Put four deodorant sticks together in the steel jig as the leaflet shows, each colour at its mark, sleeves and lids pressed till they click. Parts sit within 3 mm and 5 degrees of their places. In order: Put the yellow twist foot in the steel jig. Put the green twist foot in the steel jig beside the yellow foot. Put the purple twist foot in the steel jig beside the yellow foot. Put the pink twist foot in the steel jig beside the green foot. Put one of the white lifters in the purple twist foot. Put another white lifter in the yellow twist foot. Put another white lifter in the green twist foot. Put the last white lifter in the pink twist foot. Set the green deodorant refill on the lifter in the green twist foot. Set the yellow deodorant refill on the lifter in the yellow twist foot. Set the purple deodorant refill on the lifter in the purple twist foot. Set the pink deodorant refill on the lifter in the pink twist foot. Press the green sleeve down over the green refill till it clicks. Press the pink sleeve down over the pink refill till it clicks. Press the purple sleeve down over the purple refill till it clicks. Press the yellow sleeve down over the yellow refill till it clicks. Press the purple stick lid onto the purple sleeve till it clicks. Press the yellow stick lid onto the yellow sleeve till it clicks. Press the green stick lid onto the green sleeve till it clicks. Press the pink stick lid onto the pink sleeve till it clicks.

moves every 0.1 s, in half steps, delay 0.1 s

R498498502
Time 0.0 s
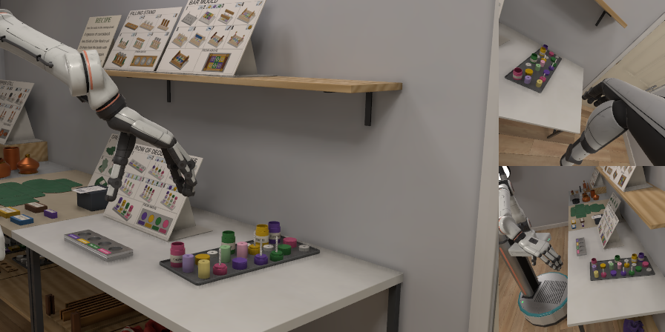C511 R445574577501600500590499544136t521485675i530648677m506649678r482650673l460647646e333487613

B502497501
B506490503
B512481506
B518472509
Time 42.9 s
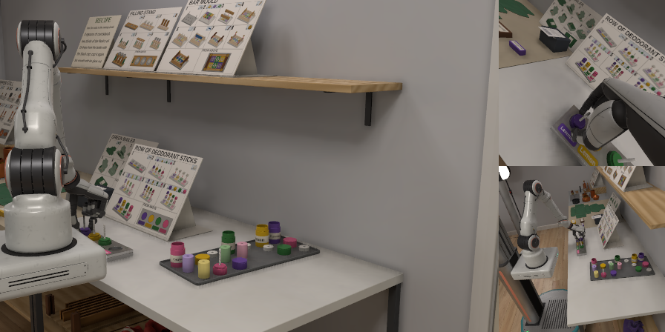C511 R364643734494599508550496587023t521536676i521597678m509564589r485561579l469559572e367494643

R524448491m500498506r500498505l501498504
R539426486500498502500m500497510l500498504
R549414481m500498512r500497510l501497508
R555410481500498500500m499500509r500499506l500499505
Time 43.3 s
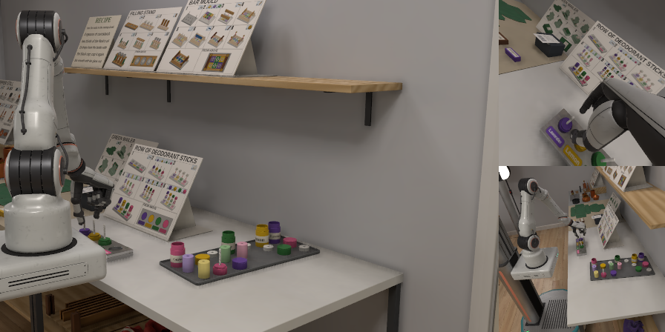C511 R370630732493599509549496587027t521533676i521600678m509562596r485559584l469557576e370489634

R553412479498496500500m499501506r500500505l501500505
R551420481r500500503l501500502
R549424483m500500503r500500503l501500502
R549430481500498500500r500500503l500500502
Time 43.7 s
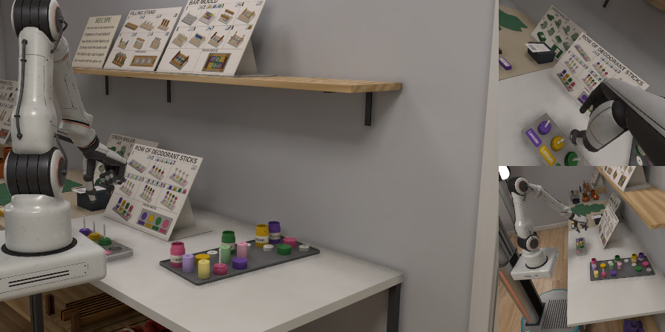C511 R381611728493599509548496588028t521532676i521601678m509562603r486558591l469556582e376482615

R551430477500496500500r500499502l500500502
R555434475498496500500r500499502
R559442473498496498500l501499501
R564450468498496498500
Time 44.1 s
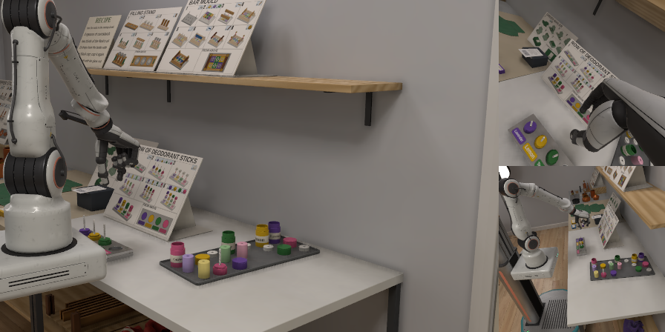C511 R393597724493599509545495589028t521532676i521601678m509561605r486557594l469556584e377480600

R570460462498496500500
R572472458500496500500
R572482454500494500500
R571492452
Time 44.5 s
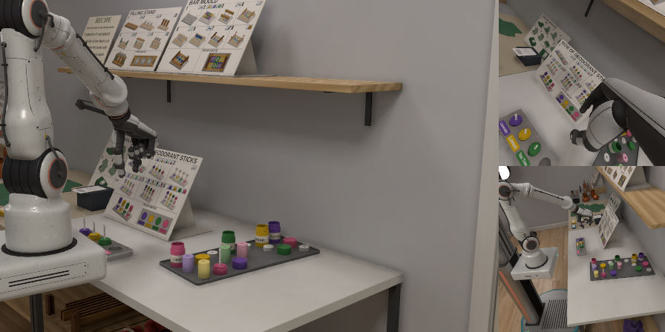C511 R408589715493599509543495590028t521532676i521601678m509561605r486557594l470555584e375480591

R573502450498496498500
R575512448498494498500
R577522446498494500500
R579532441498494500500
